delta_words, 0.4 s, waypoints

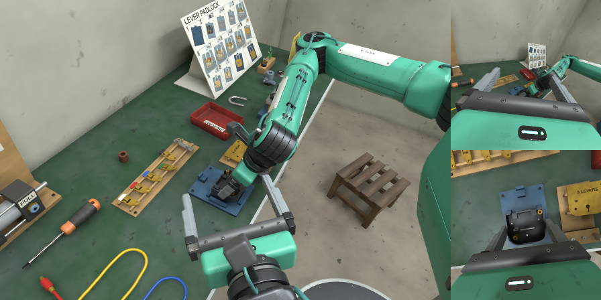R 60 622 516, -36 91 21, 48 0 88, 84. L 30 359 275, -22 7 97, 96 -15 23, 110. Base. Camera 675, 5 70 71, 100 -7 0

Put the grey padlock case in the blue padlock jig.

R left 1 down 3 close 10 L right 0 tipaway 0
